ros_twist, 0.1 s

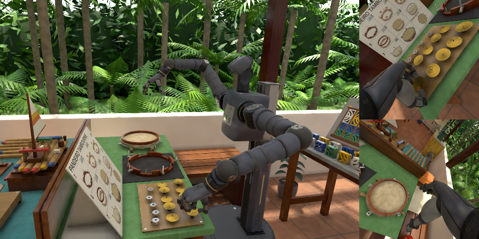R 549 -307 328, 0 0 -100, 100 0 0, 96, tips 15 -12 123, 21 106 124, 4 106 125, -13 107 122, -28 104 102. L 456 563 21, 2 -1 -100, -95 32 -2, 23, tips 17 -20 107, 17 -72 108, 6 -44 67, -9 -40 59, -21 -40 53. Base. Camera 652 1300 581, -17 -95 -26, -99 17 4

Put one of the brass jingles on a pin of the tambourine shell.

right_twist: {linear: {x: 0.000, y: 0.000, z: 0.000}, angular: {x: 0.00, y: 0.00, z: 0.00}}
right_gripper: {position: 0.096}
right_thumb: {thumb_x: 0.000, thumb_y: 0.000, thumb_z: 0.000}
right_index: {index_x: 0.000, index_y: 0.000, index_z: 0.000}
right_middle: {middle_x: 0.000, middle_y: 0.000, middle_z: 0.000}
right_ring: {ring_x: 0.000, ring_y: 0.000, ring_z: 0.000}
right_little: {little_x: 0.000, little_y: 0.000, little_z: 0.000}
left_twist: {linear: {x: -0.001, y: -0.010, z: 0.168}, angular: {x: 0.00, y: 0.00, z: 0.00}}
left_gripper: {position: 0.008}
left_thumb: {thumb_x: 0.000, thumb_y: 0.000, thumb_z: 0.000}
left_index: {index_x: 0.000, index_y: 0.000, index_z: 0.000}
left_middle: {middle_x: 0.000, middle_y: 0.000, middle_z: 0.000}
left_ring: {ring_x: 0.000, ring_y: 0.000, ring_z: 0.000}
left_little: {little_x: 0.000, little_y: 0.000, little_z: 0.000}
cmd_vel: {linear: {x: 0.000, y: 0.000}, angular: {z: 0.00}}
